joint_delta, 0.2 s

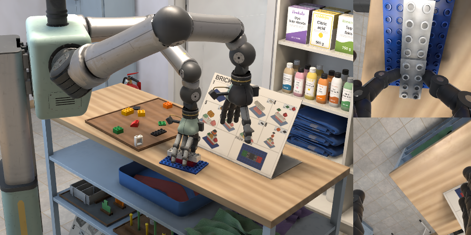R joints 132 40 -134 98 -71 29 51, 550 -303 1142, 0 0 -100, 0 100 0, 126, tips 0 -75 145, 23 74 147, 0 74 147, -23 74 147. L joints 90 10 -112 90 -67 1 33, 496 6 913, -1 -2 -100, 74 68 -2, 25, tips 0 22 144, 23 -79 145, 0 -21 146, -23 -78 145. Torso joints 822. Base. Camera -65 -1720 1835, 26 88 -39, 96 -28 1

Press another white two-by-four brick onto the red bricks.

R500500500499500500500500 L497500499499502498499485t500477490i500500500m500537481r500500500 B500500500
